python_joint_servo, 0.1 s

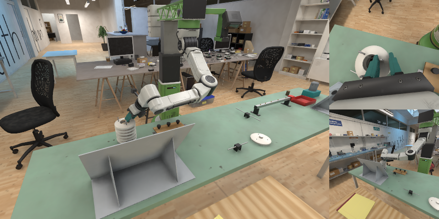R joints -5 62 87 80 -99 -70 -105, 624 -434 154, -47 -45 -76, -63 77 -7, 29. Torso joints 508. Base. Camera 1450 -458 616, -86 23 -45, 26 97 0
arm.servo_j([-0.085, 1.080, 1.521, 1.398, -1.727, -1.216, -1.838])
arm.gripper.move(0.029)
torso.move(0.508)
base.move(0.000, 0.000, 0.000)

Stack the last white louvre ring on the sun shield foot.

arm.servo_j([-0.084, 1.078, 1.521, 1.395, -1.726, -1.216, -1.836])
arm.gripper.move(0.039)
